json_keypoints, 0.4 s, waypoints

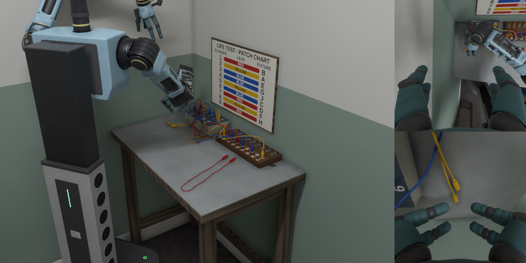R 535 -115 90, -2 33 -94, -88 44 17, 31, tips 19 -24 109, 19 23 109, -19 23 109, -19 -23 109. L 446 -61 500, 29 2 -96, -51 -84 -17, 112, tips 19 66 131, 19 -66 131, -19 -66 131, -19 66 131. Base. Camera -1132 -926 853, 84 34 -43, 37 -93 -2
{"right": {"points": [537.3, -154.2, 203.7, 557.2, -125.9, 86.1, 512.6, -103.7, 94.7], "thumb": [18.6, -23.6, 109.3], "index": [18.6, 23.2, 109.0], "middle": [-18.6, 23.2, 109.2], "ring": [-18.6, -23.2, 109.3]}, "left": {"points": [411.3, -63.1, 614.6, 411.8, -116.5, 488.6, 479.6, -5.8, 510.8], "thumb": [18.6, 66.1, 131.1], "index": [18.6, -66.1, 131.0], "middle": [-18.6, -66.1, 131.0], "ring": [-18.6, 66.1, 131.0]}, "base": [0.0, 0.0, 0.000]}

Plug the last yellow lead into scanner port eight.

{"right": {"points": [544.2, -111.0, 167.6, 570.5, -110.8, 47.8, 520.6, -102.3, 47.6], "thumb": [18.6, -23.7, 109.4], "index": [18.6, 23.7, 109.6], "middle": [-18.6, 22.9, 109.4], "ring": [-18.6, -24.2, 109.1]}, "left": {"points": [411.3, -62.4, 614.7, 411.8, -115.9, 488.7, 479.6, -5.2, 510.8]}}
